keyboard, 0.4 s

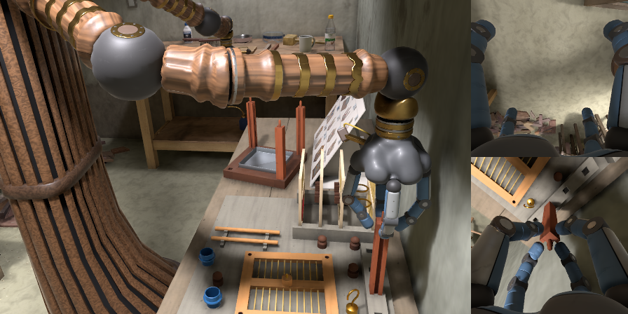R 248 463 635, 0 100 0, 98 0 -20, 33, tips 0 -26 179, 27 0 178, 0 26 179, -27 0 179. L -72 568 2072, 0 100 0, 62 0 -79, 195, tips 0 110 179, 110 0 179, 0 -110 179, -110 0 179. Camera 673, -3 44 90, 100 7 0

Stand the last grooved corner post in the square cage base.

R> x9 thumb 0 4 0 index -4 0 0 middle 0 -5 0 ring 5 0 0
